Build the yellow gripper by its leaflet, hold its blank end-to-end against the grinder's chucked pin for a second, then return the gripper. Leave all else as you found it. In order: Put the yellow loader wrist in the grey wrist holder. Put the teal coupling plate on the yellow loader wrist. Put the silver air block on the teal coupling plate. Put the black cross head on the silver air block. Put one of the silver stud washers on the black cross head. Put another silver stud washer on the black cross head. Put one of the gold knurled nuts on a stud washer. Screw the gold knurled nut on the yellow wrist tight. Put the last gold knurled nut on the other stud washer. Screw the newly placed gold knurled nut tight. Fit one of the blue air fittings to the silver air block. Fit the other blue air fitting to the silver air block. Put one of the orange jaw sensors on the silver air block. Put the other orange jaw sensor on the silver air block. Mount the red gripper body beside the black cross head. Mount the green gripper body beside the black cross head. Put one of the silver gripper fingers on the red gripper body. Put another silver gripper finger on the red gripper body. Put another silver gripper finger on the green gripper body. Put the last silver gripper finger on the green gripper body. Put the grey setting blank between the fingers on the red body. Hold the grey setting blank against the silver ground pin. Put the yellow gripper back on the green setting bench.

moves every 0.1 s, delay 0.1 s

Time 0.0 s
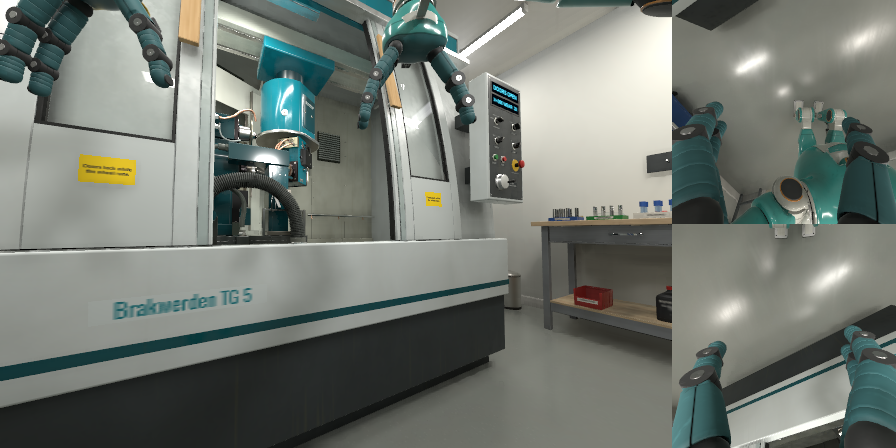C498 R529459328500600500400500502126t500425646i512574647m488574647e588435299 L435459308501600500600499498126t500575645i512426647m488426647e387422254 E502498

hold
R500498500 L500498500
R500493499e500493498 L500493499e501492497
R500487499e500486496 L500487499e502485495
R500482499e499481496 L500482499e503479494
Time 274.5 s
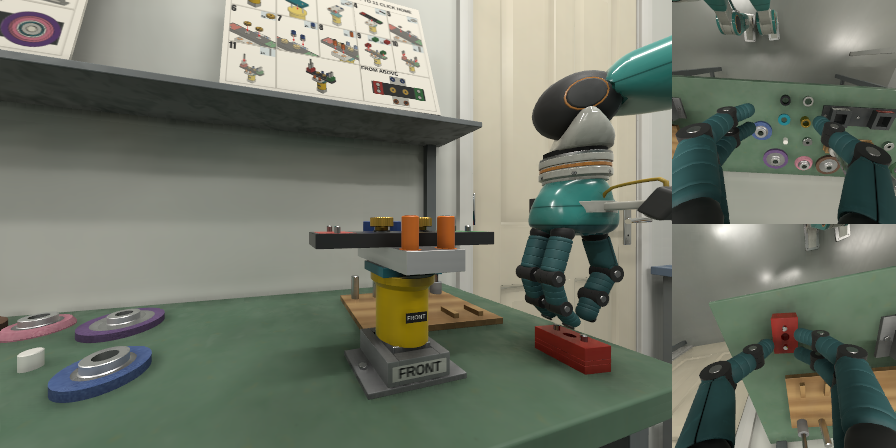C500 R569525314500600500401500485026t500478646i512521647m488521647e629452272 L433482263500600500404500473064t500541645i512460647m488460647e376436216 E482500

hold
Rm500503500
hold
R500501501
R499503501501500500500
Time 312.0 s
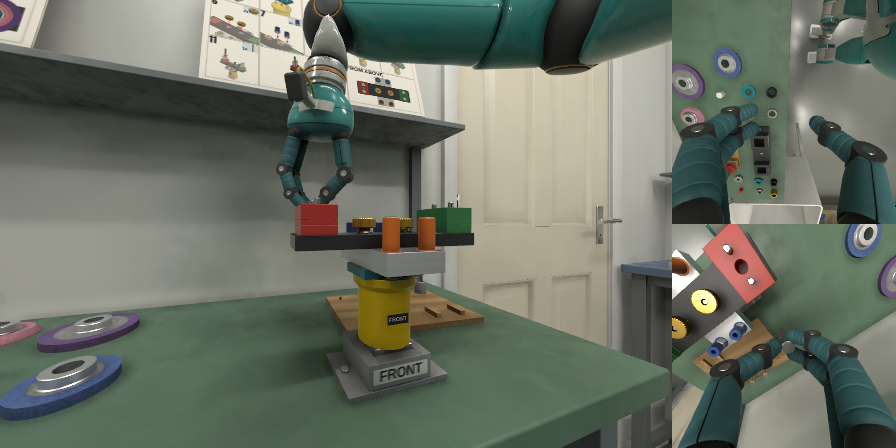C500 R491488323490599503404489524004t500490645i512511646m488510646e570440313 L434482262500600500528500404056t500537646i512464647m488464647e376436216 E482500

R500477476500497500500
R506487473
R512495469499499500500
R514500472
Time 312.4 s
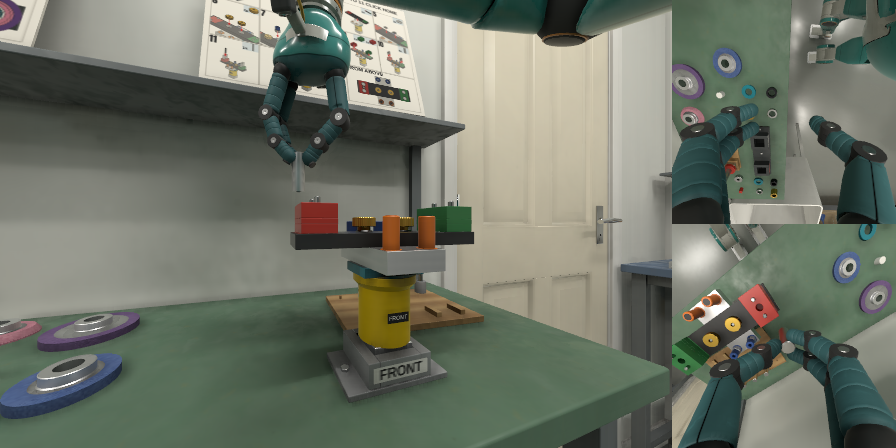C500 R491479313490599503403489522004t500490645i512511646m488510646e570436311 L434482262500600500528500404056t500537646i512464647m488464647e376436216 E482500

R511503480
R506502489
R502501496
hold
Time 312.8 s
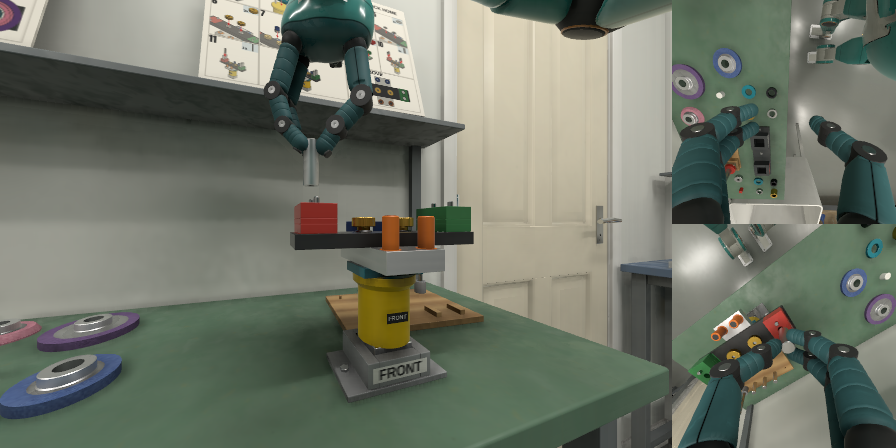C500 R496480304490599503403489521004t500490645i512511646m488510646e574436310 L434482262500600500528500404056t500537646i512464647m488464647e375436216 E482500

hold
R500500500
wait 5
R501501499500499501500
R502502498
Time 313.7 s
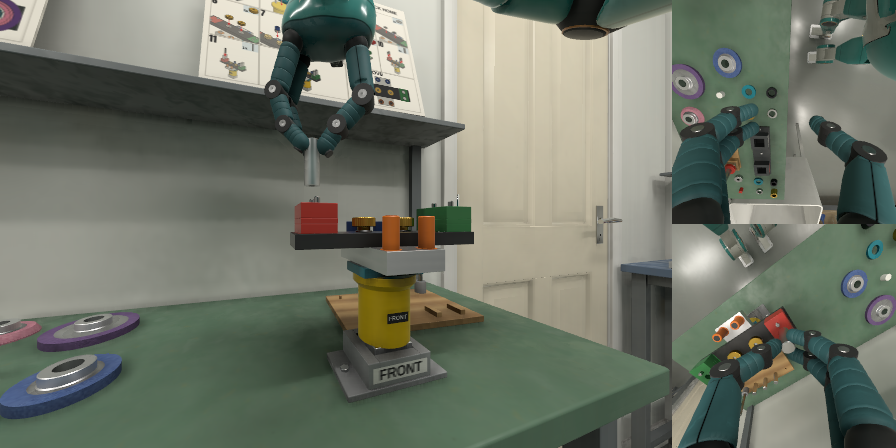C500 R496480304490599502403489521004t500490645i512511646m488510646e575436310 L434482262500600500528500404056t500537646i512464647m488464647e376436216 E482500

R502502497
R502502496
R503503496500500501500
R503503497
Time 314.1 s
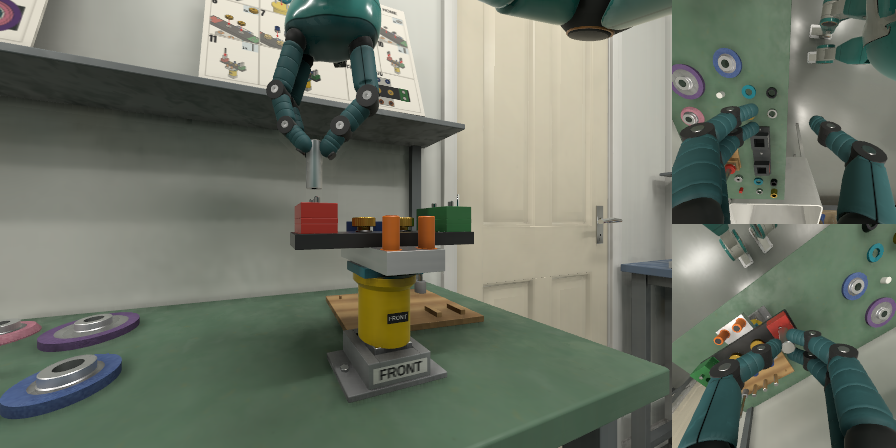C500 R497481302489599502403488520004t500490645i512511646m488510646e576436309 L434482262500600500528500404056t500537646i512464647m488464647e376436216 E482500

R502504498
R501505499
R500505500
R500505500
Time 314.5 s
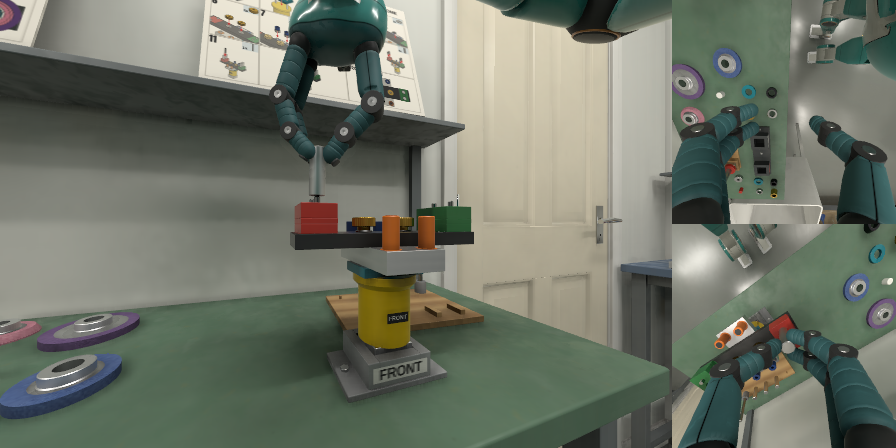C500 R497483302488599502403488520004t500490645i512511646m488510646e577437309 L434482262500600500528500404056t500537646i512464647m488464647e376436216 E482500

R500505499
R500505500
R500505500
R500506500
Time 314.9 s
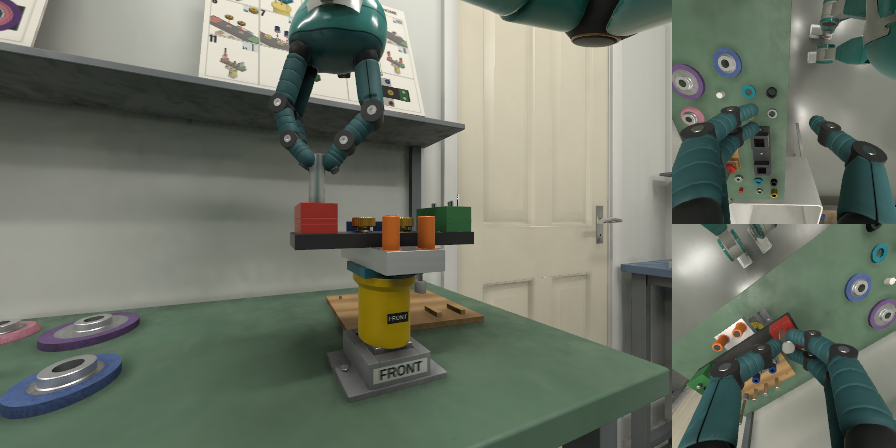C500 R497485302488599502403487520003t500490645i512511646m488510646e577438310 L434482262500600500528500404056t500537646i512464647m488464647e376436216 E482500

R500506500
R501499500
R501499500t500509496i500489495
hold
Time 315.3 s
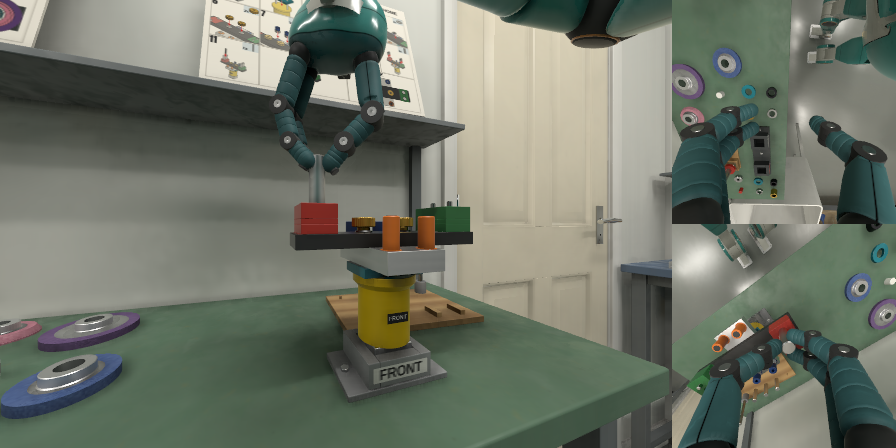C500 R497485302488599502403488520003t500490645i512511646m488510646e577438310 L434482262500600500528500404056t500537646i512464647m488464647e376436216 E482500

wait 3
R500499500
R500497500
hold
hold
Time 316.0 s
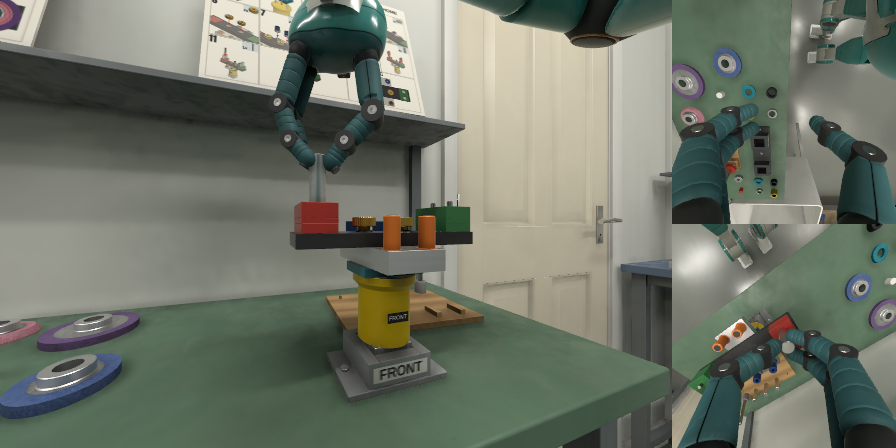C500 R497484302488599502403488520003t500490645i512510646m488510646e577438310 L434482262500600500528500404056t500537646i512464647m488464647e376436216 E482500

Rt500508497i500492497m500494498
R500499500t500503499i500497499m500498499
Rt500499500i500501500m500501500
Rt500498500i500502500m500502500
Rt500497500i500503500m500503500
R500498500t500496500i500504500m500504500
R500494500t500495500i500505500m500505500
R500489500t500496500i500505500m500505500
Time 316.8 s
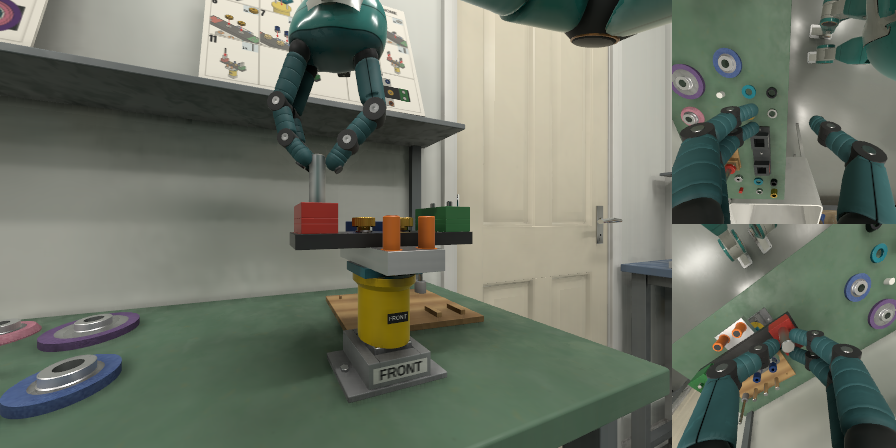C500 R497484302488599502403488520011t500486645i512514647m488514647e577438310 L434482262500600500528500404056t500537646i512464647m488464647e376436216 E482500

R499486501t500497500i500502500m500503500
R498486505m500501500
R495491515500501500500
R491497525
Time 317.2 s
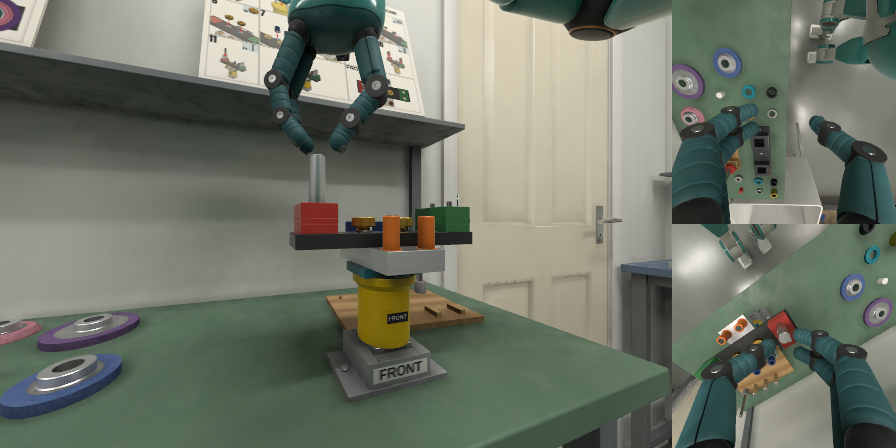C500 R497478303488599502403488520019t500482645i512518647m488518647e576436310 L434482262500600500528500404056t500537646i512464647m488464647e376436216 E482500

R489505534500502499500
R491513538500502499500e489507506
R496523537501503500500
R502531534501503500500
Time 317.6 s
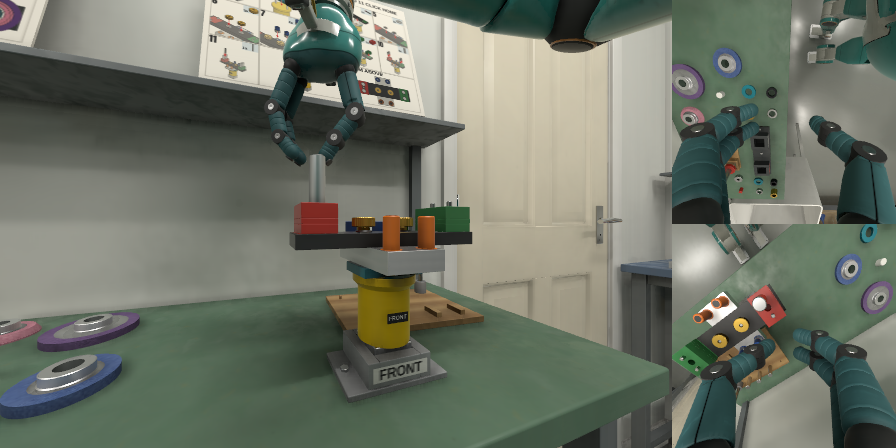C500 R493480316489599502403489523019t500482645i512518647m488518647e572438312 L434482262500600500528500404056t500537646i512464647m488464647e376436216 E482500

R508541532501503500500
R511547530501504500500
R513551528500504499500
R513550527500504499500e509520504
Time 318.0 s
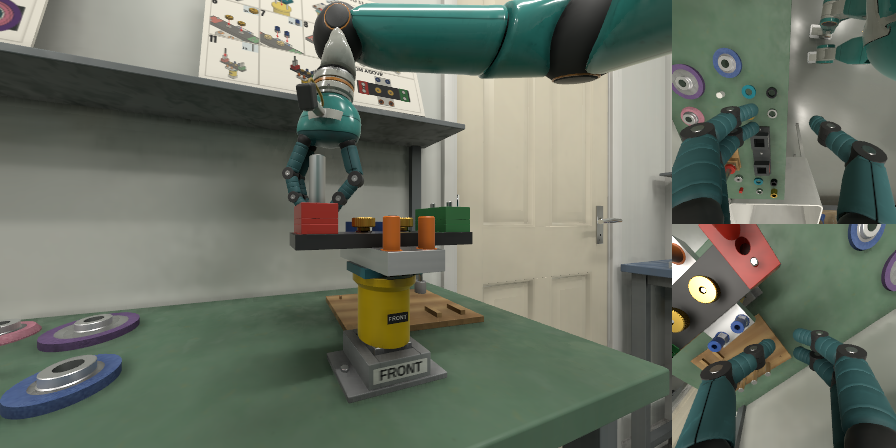C500 R495497330489599503404489527019t500482645i512518647m488518647e574447315 L434482262500600500528500404056t500537646i512464647m488464647e376436216 E482500

R515544528
R517534529501503500500
R520524533501503499500
R523515536500503499500
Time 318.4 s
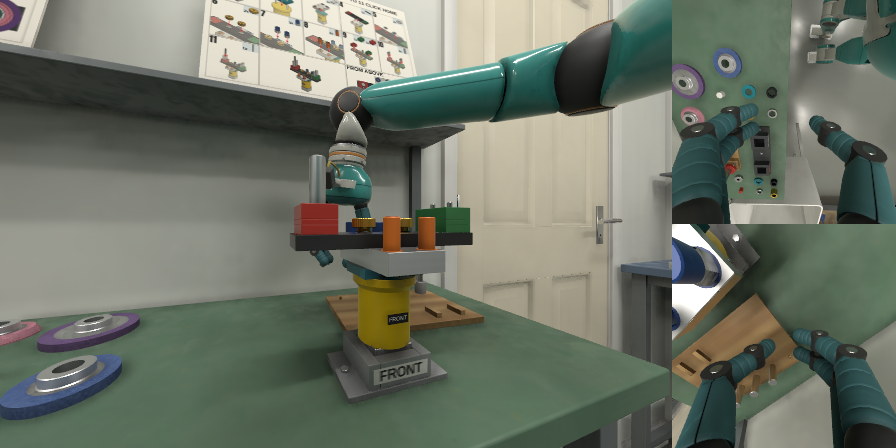C500 R502516342490599503406490532019t500482645i512518647m488518647e578456316 L434482262500600500528500404056t500537646i512464647m488464647e376436216 E482500

R524507537500503500500
R523502535500503500500
R517500526
R510500515501501499500
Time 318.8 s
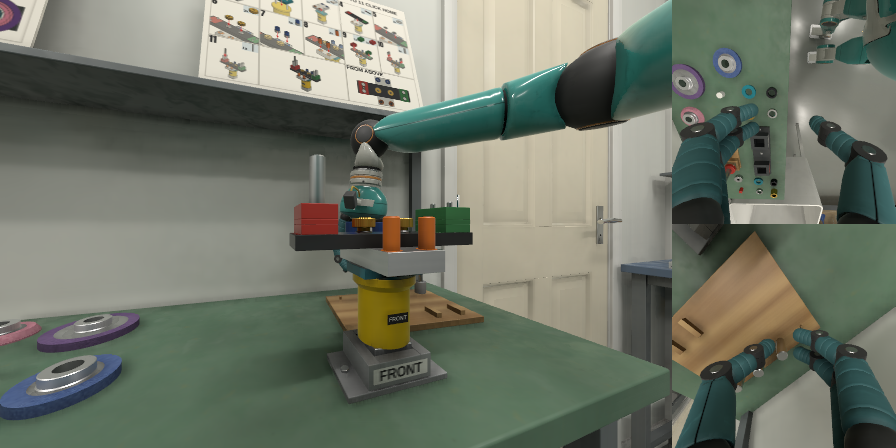C500 R512520358491600503407490536019t500482645i512518647m488518647e580460316 L434482262500600500528500404056t500537646i512464647m488464647e376436216 E482500

R505500507
hold
R500500500
hold
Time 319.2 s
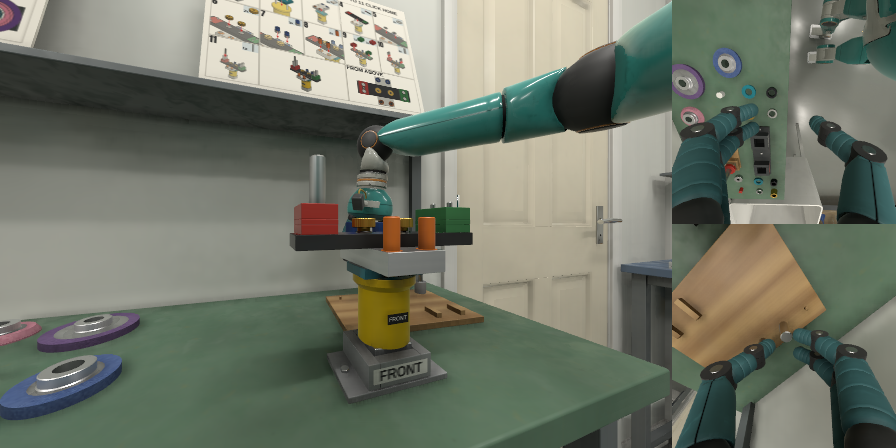C500 R515520362492600504408491537019t500482645i512518647m488518647e580460317 L434482262500600500528500404056t500537646i512464647m488464647e376436216 E482500

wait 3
R499501500
R499503501
R498507501499500500500
R498510501
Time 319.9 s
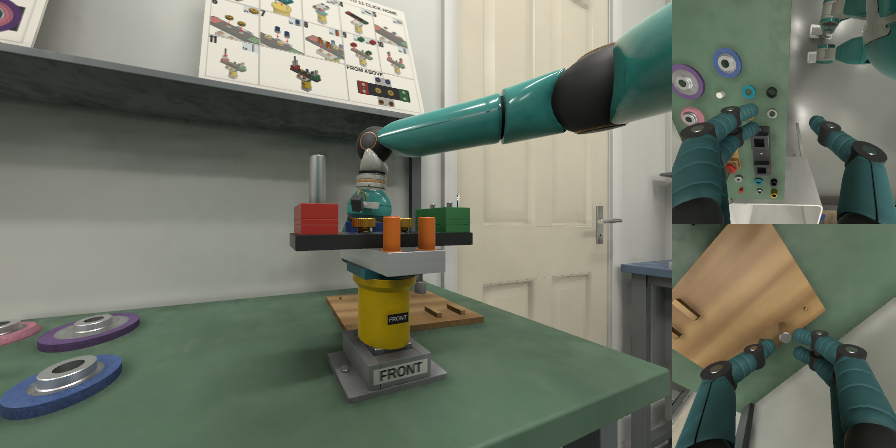C500 R514521362492600504408491537019t500482645i512518647m488518647e579461317 L434482262500600500528500404056t500537646i512464647m488464647e376436216 E482500

R499512500e500502500
R500511500
R500508500
R501505500
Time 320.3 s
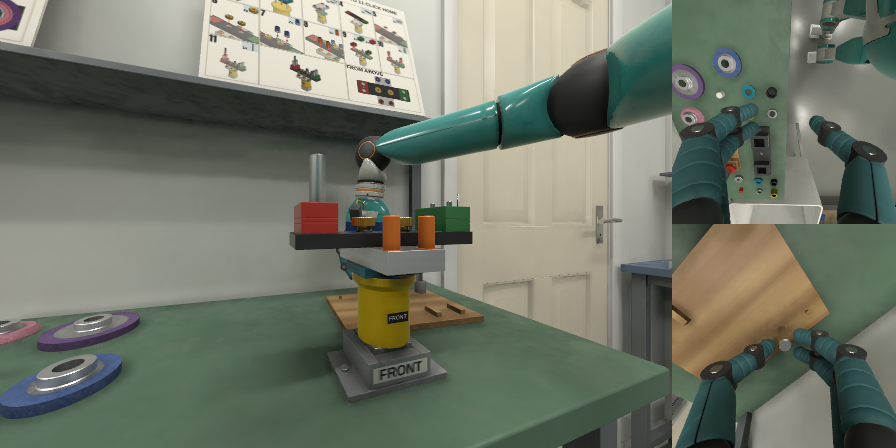C500 R514525362492600503407491537019t500482645i512518647m488518647e579462317 L434482262500600500528500404056t500537646i512464647m488464647e376436216 E482500

R500503500
hold
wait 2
Rt500505500i500495500m500495500
hold
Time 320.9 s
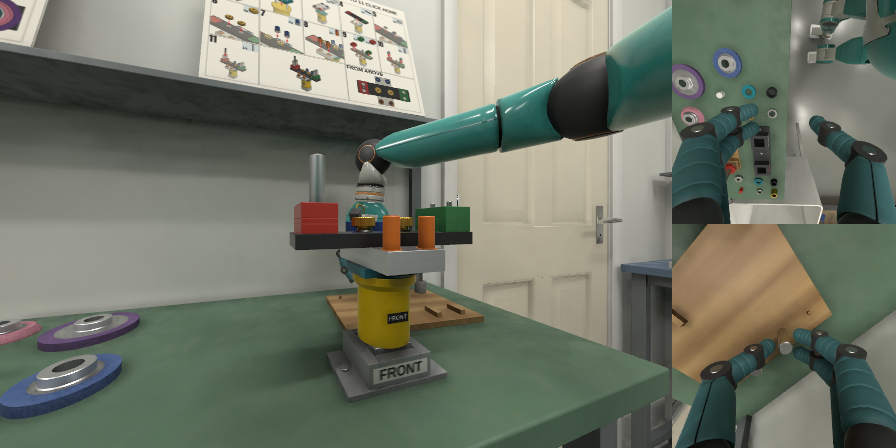C500 R514526362492600503407491537019t500482645i512518647m488518647e579463317 L434482262500600500528500404056t500537646i512464647m488464647e376436216 E482500

Rt500505500i500495500m500495500
Rt500505500i500495500m500495500
Rt500505500i500495500m500495500
Rt500499500i500495500m500499500
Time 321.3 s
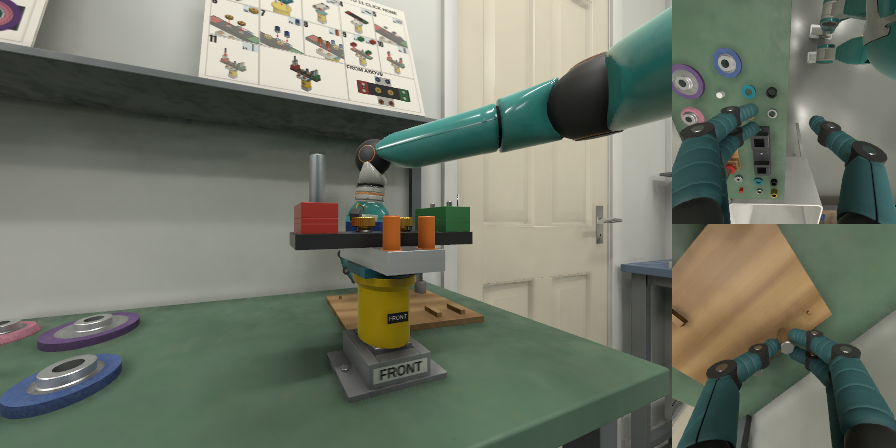C500 R514526362492600503407491537008t500487646i512512647m488512647e579463317 L434482262500600500528500404056t500537646i512464647m488464647e376436216 E482500

Rt500503499i500498499m500497499
Rt500508496i500495497m500493497
Rt500514494i500493496m500491496
Rt500510496i500494498m500493497
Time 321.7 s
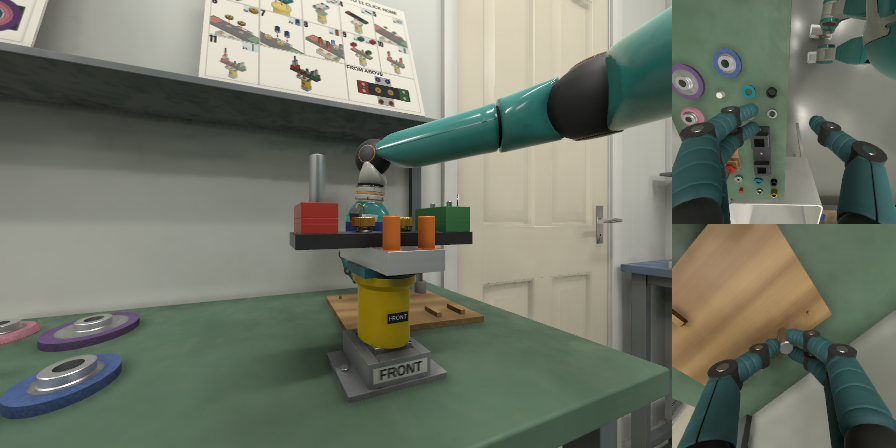C500 R514526362492600503408491537006t500487646i512510647m488511647e579463317 L434482262500600500528500404056t500537646i512464647m488464647e376436216 E482500

R500497500m500493497
R500491500i500494498
R500488497t500509496
R500489490
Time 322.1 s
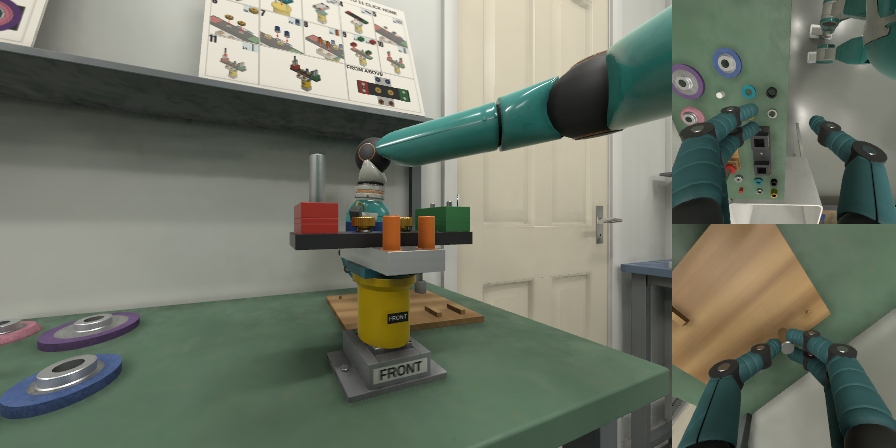C500 R514525362492600503408491537005t500489645i512510647m488511647e579462317 L434482262500600500528500404056t500537646i512464647m488464647e376436216 E482500

R499489478500499500500i500493497m500492497
R498488466500497501500t500510496
R496484461500497501500
R493479463500497500500t500511495i500493497m500491496e508485494
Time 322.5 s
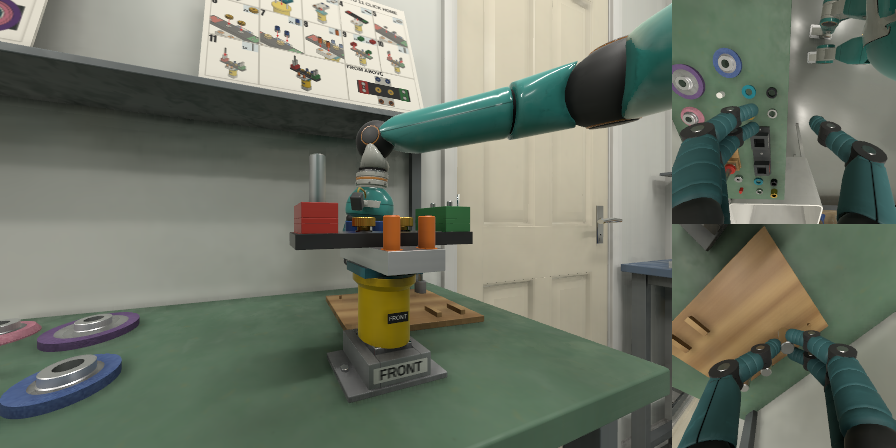C500 R513520353491600503407491535004t500489645i512510646m488511647e583459315 L434482262500600500528500404056t500537646i512464647m488464647e376436216 E482500

R488470467499496500500t500512494i500492496m500490496e501483496
R485459470499496500500i500491496e495480496
R482451471499496501500e490478497
R481450471499496501500e488478497
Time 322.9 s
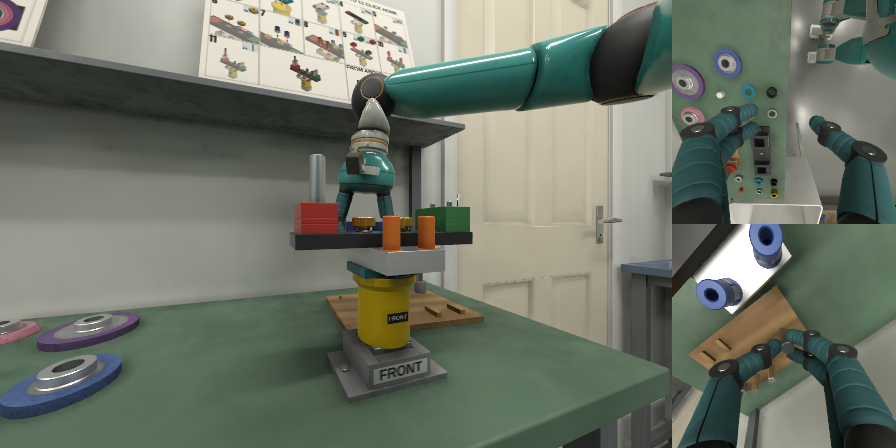C500 R509507338491600503405490530004t500490645i512510646m488510646e585452313 L434482262500600500528500404056t500537646i512464647m488464647e376436216 E482500

R482453470500496500500e485478497
R484460467500496500500e487480496
R486470463500496500500e490483496
R488478461500497501500e493486496
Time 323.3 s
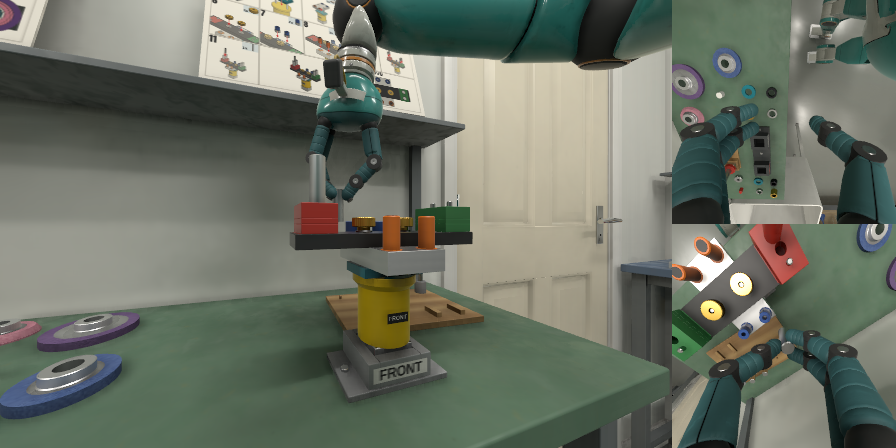C500 R501487325490599503404490524003t500490645i512510646m488510646e579442311 L434482262500600500528500404056t500537646i512464647m488464647e376436216 E482500

R490486465499497501500e493489497
R494494475
R497497487
R499499495500500500500
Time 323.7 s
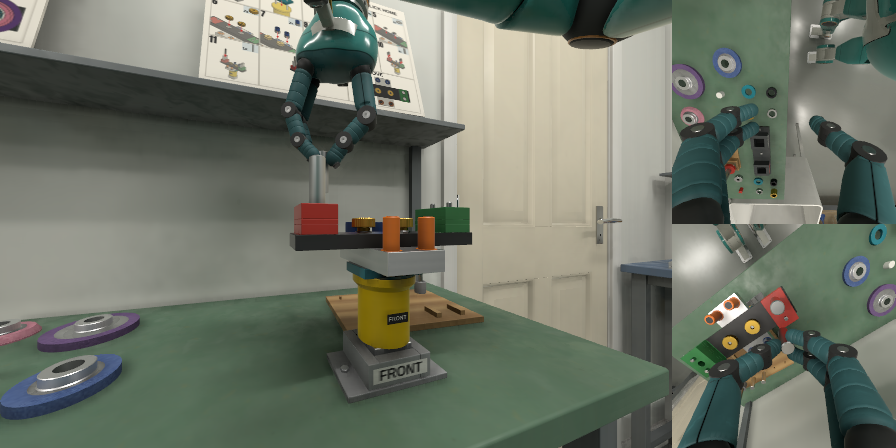C500 R497480310489599502403489521003t500490645i512510646m488510646e576438310 L434482262500600500528500404056t500537646i512464647m488464647e376436216 E482500

R500500499
hold
hold
hold
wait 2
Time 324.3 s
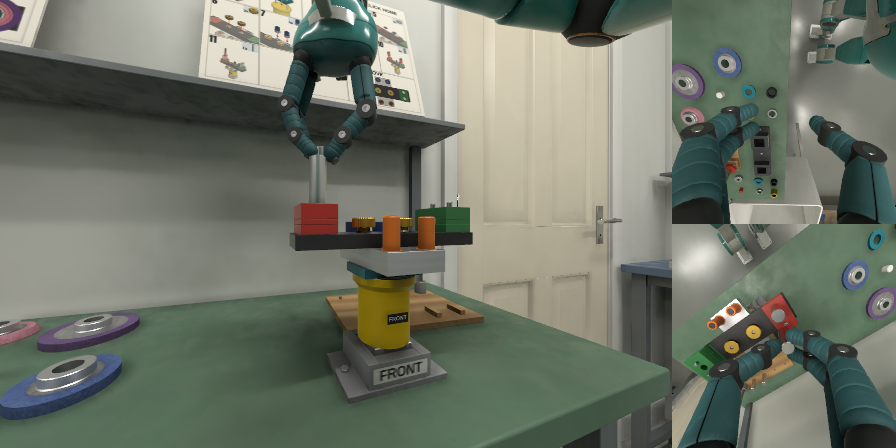C500 R497480309489599502403489521003t500490645i512510646m488510646e576437310 L434482262500600500528500404056t500537646i512464647m488464647e376436216 E482500

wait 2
R499501499
R498502498
R497503498
R497503498501500500500
R497503498501500501500
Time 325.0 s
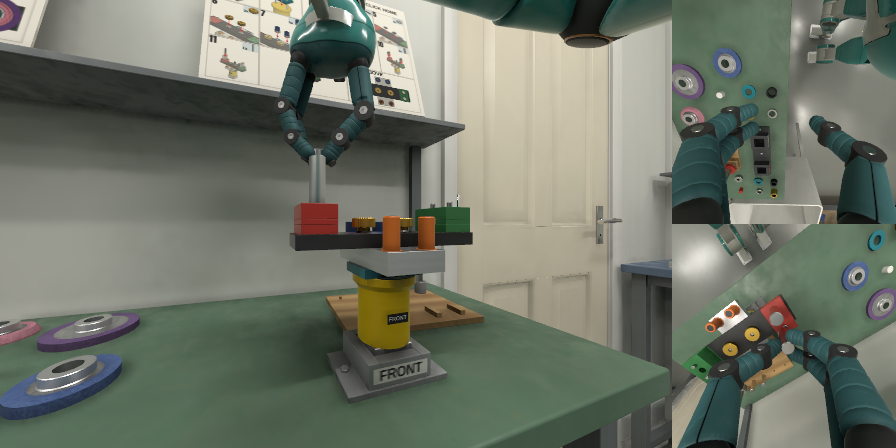C500 R496481309489599502403489521003t500490645i512510646m488510646e576438310 L434482262500600500528500404056t500537646i512464647m488464647e376436216 E482500

R497503497501500501500
R498504498
R499505499
R500505500
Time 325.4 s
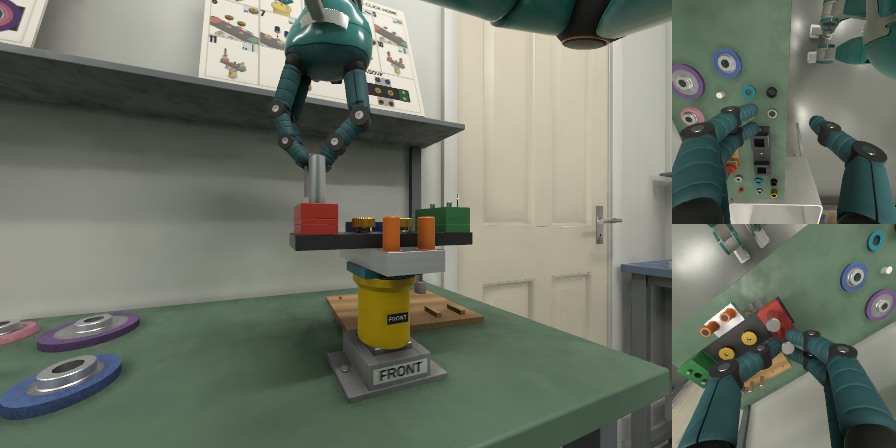C500 R495483308488599503403488521003t500490645i512510646m488510646e575438310 L434482262500600500528500404056t500537646i512464647m488464647e376436216 E482500

R500505500
R500505500
R500505500
R500505500
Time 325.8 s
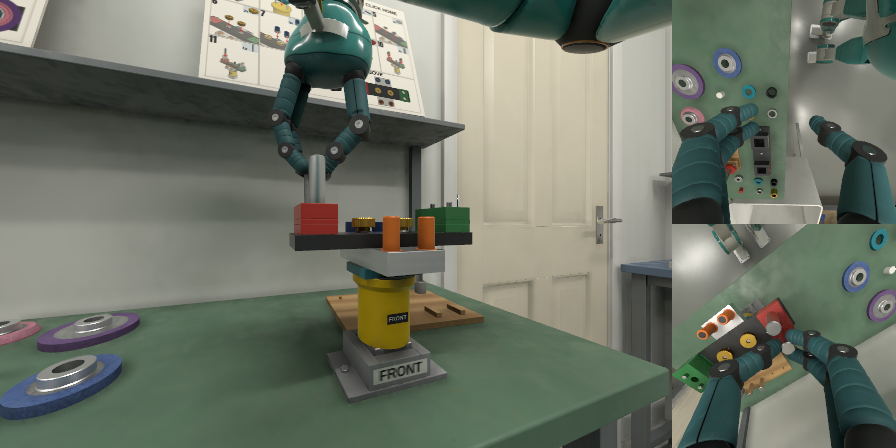C500 R495485308488599504403488521003t500490645i512510646m488510646e575439311 L434482262500600500528500404056t500537646i512464647m488464647e376436216 E482500

R500506500
R501506500
R501500501
R501499501
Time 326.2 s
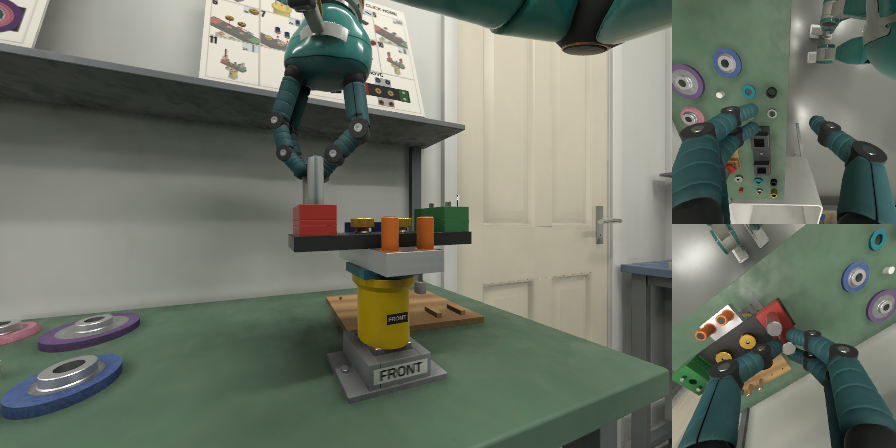C500 R495485308488599504403487521003t500491644i512510646m488510646e575439311 L434482262500600500528500404056t500537646i512464647m488464647e376436216 E482500

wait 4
R500499500
R500497500
R500497500
hold
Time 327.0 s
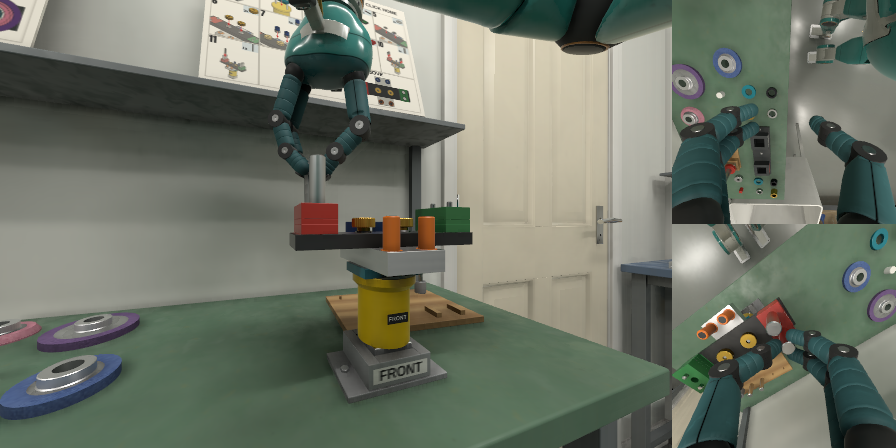C500 R495485308489599503403488521003t500490644i512510646m488510646e575439311 L434482262500600500528500404056t500537646i512464647m488464647e376436216 E482500

hold
Rt500505498i500495498m500495498
R500499500t500501500i500501500m500500499
Rt500499500i500502500m500502500
Rt500498500i500503500m500503500
Rt500496500i500503500m500503500
R500499500t500495500i500505500m500505500
R500495500i500505500m500505500
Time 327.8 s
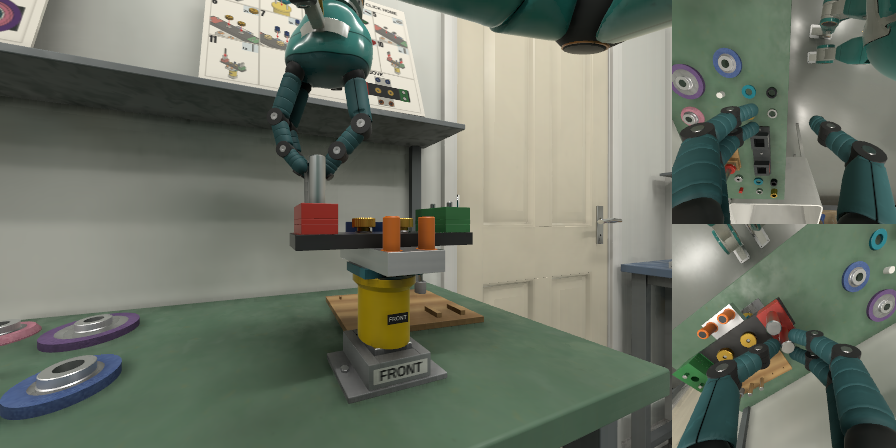C500 R495484308488599503403488521010t500487645i512513646m488513647e575439311 L434482262500600500528500404056t500537646i512464647m488464647e376436216 E482500

R500489500t500497500
R500485501t500498500i500501500m500501500
R501485503
R503489510500501500500
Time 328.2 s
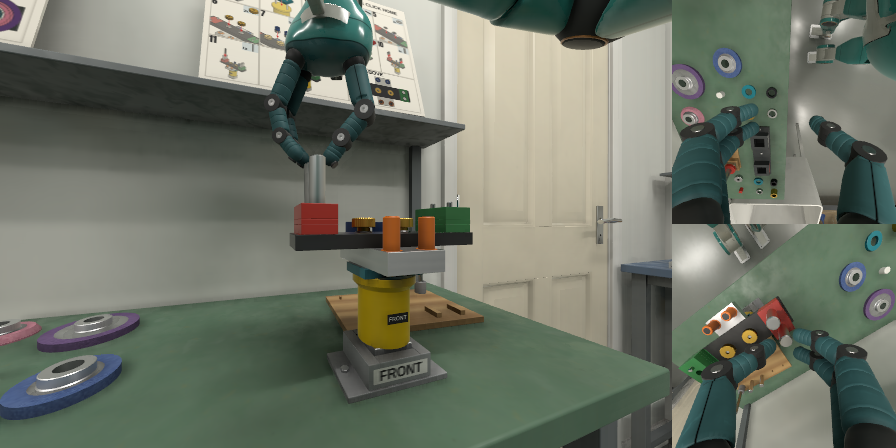C500 R495480308488599503403488521018t500482645i512518646m488518647e575438310 L434482262500600500528500404056t500537646i512464647m488464647e376436216 E482500

R505496518
R508508528500502500500
R511518534500503499500
R513530537500503499500e511516504
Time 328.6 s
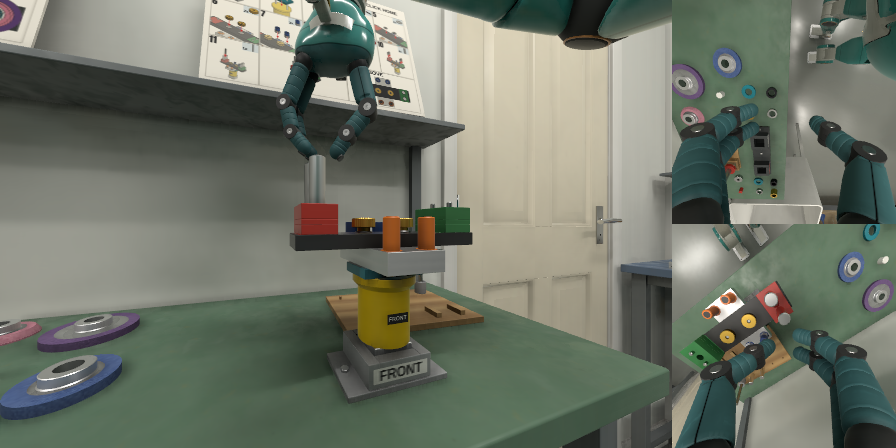C500 R497479316488599503403488522019t500482645i512517646m488518647e576439311 L434482262500600500528500404056t500537646i512464647m488464647e376436216 E482500

R514538536500503499500e512518504
R515545533500503500500e512520504
R515547530500503500500
R515548529500504499500
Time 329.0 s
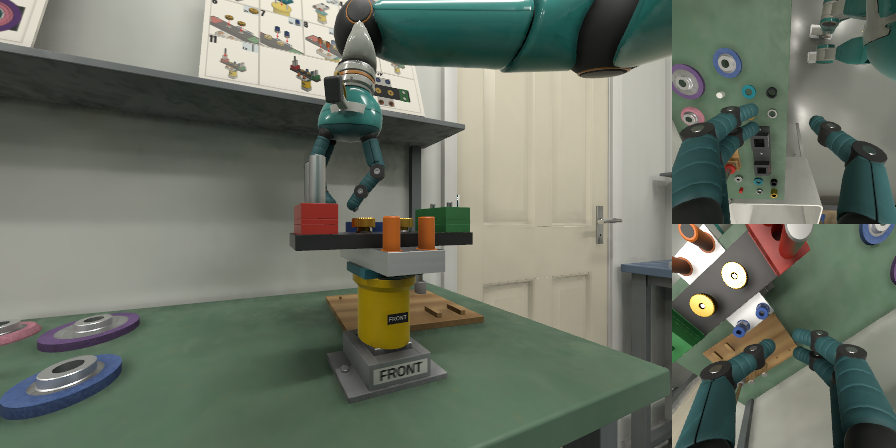C500 R503494331489599503404489527019t500482645i512517646m488517647e581447312 L434482262500600500528500404056t500537646i512464647m488464647e376436216 E482500

R514546529500504499500
R515540529500503500500
R517531529501502500500
R522520531501502500500
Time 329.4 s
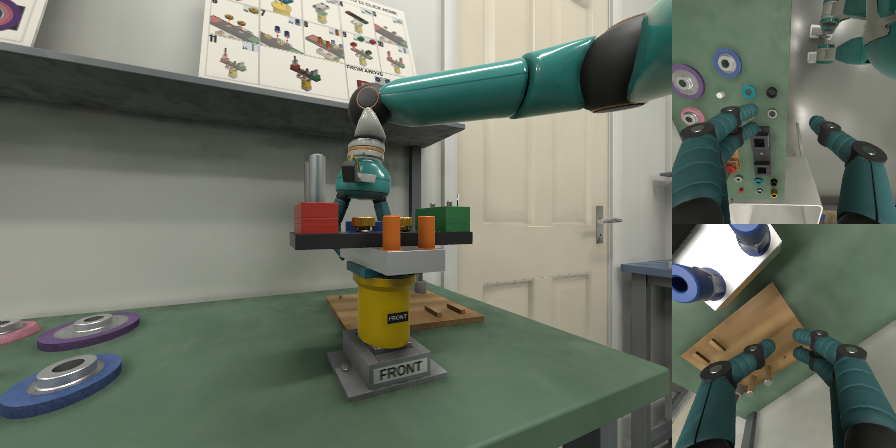C500 R509514344491600503406490532019t500482645i512517646m488517647e584456314 L434482262500600500528500404056t500537646i512464647m488464647e376436216 E482500

R526511534500503499500e505504499
R527504534500503499500
R524501531500502500500
R519501522500502500500
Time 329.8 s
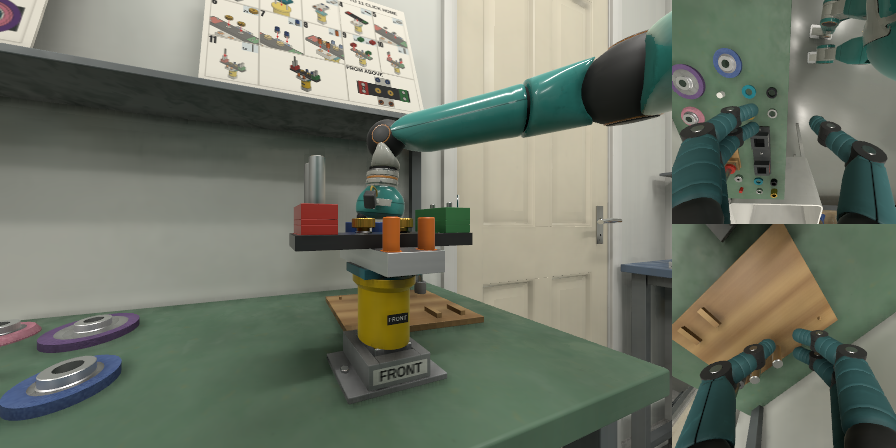C500 R520520358491600503407491535019t500482645i512517646m488517647e586459314 L434482262500600500528500404056t500537646i512464647m488464647e376436216 E482500

R512500514
hold
R501500502
hold
